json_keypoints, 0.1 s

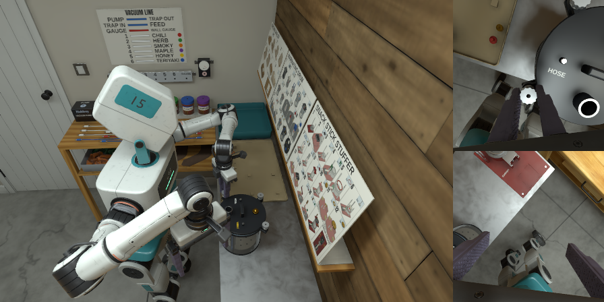R 359 -338 1295, 0 0 -100, -72 -70 0, 128. L 349 90 1058, 0 0 -100, 63 -78 0, 25. Base. Camera 481 -702 1997, -11 75 -66, 99 15 -1
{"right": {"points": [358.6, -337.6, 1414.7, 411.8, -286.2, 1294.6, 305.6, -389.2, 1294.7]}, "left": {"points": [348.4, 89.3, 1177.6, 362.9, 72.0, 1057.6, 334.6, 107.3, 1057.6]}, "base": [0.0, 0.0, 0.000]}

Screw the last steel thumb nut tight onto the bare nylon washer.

{"right": {"points": [359.1, -337.5, 1414.5, 412.2, -286.1, 1294.5, 306.0, -389.2, 1294.6]}, "left": {"points": [349.1, 89.1, 1177.7, 353.0, 70.0, 1057.7, 346.1, 108.5, 1057.7]}, "base": [0.1, 0.0, 0.000]}
